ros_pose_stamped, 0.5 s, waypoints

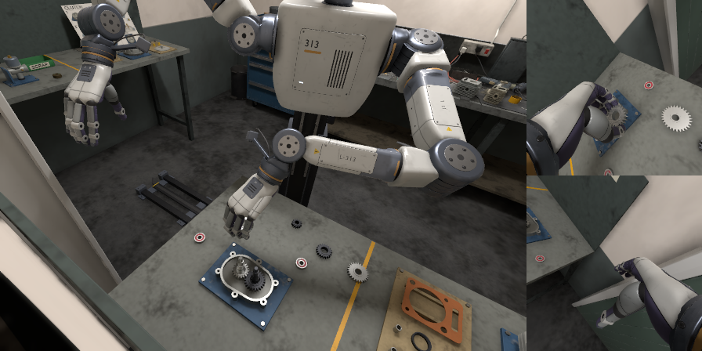R 389 -489 271, 0 0 -100, 100 0 0, 96, tips 15 -12 123, 21 106 124, 4 106 125, -13 107 122, -28 104 102. L 468 -137 113, 0 0 -100, -77 63 0, 40, tips 15 -19 124, 21 -74 125, 4 -73 125, -12 -68 122, -28 -70 109. Base. Camera 843 -54 607, -74 -9 -66, -18 98 7
right_pose: {position: {x: 0.3893, y: -0.4889, z: 0.2707}, orientation: {x: 0.707, y: 0.707, z: 0.000, w: 0.001}}
right_gripper: {position: 0.0960}
right_thumb: {thumb_x: 0.0149, thumb_y: -0.0120, thumb_z: 0.1231}
right_index: {index_x: 0.0211, index_y: 0.1056, index_z: 0.1242}
right_middle: {middle_x: 0.0039, middle_y: 0.1063, middle_z: 0.1253}
right_ring: {ring_x: -0.0126, ring_y: 0.1067, ring_z: 0.1216}
right_little: {little_x: -0.0281, little_y: 0.1044, little_z: 0.1022}
left_pose: {position: {x: 0.4678, y: -0.1374, z: 0.1127}, orientation: {x: 0.428, y: -0.904, z: -0.001, w: 0.002}}
left_gripper: {position: 0.0399}
left_thumb: {thumb_x: 0.0150, thumb_y: -0.0186, thumb_z: 0.1240}
left_index: {index_x: 0.0206, index_y: -0.0735, index_z: 0.1250}
left_middle: {middle_x: 0.0037, middle_y: -0.0734, middle_z: 0.1250}
left_ring: {ring_x: -0.0122, ring_y: -0.0683, ring_z: 0.1219}
left_little: {little_x: -0.0279, little_y: -0.0699, little_z: 0.1091}
base: {forward: 0.0000, left: 0.0000, turn_left: 0.000}

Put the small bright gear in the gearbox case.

right_pose: {position: {x: 0.3892, y: -0.4889, z: 0.2705}, orientation: {x: 0.707, y: 0.707, z: 0.000, w: 0.000}}
left_pose: {position: {x: 0.5474, y: -0.1247, z: 0.1142}, orientation: {x: 0.474, y: -0.881, z: 0.002, w: 0.001}}
left_gripper: {position: 0.0253}
left_thumb: {thumb_x: 0.0150, thumb_y: -0.0345, thumb_z: 0.1211}
left_index: {index_x: 0.0203, index_y: -0.0639, index_z: 0.1232}
left_middle: {middle_x: 0.0039, middle_y: -0.0681, middle_z: 0.1238}
left_ring: {ring_x: -0.0122, ring_y: -0.0682, ring_z: 0.1219}
left_little: {little_x: -0.0278, little_y: -0.0697, little_z: 0.1091}
base: {forward: 0.0000, left: -0.0001, turn_left: 0.000}
